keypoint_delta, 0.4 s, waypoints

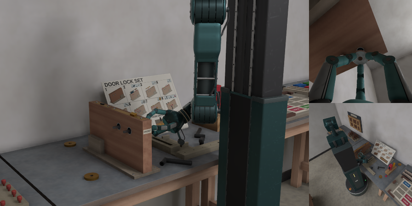R -16 437 1452, -79 -1 -62, 31 -87 -39, 29, tips 0 -20 152, 20 12 152, -22 13 152. Base. Camera 592, 0 23 97, 100 0 0

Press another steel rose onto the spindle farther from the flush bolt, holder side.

R483502485503486495494511507t500510496i486492493m516491493 B500500500
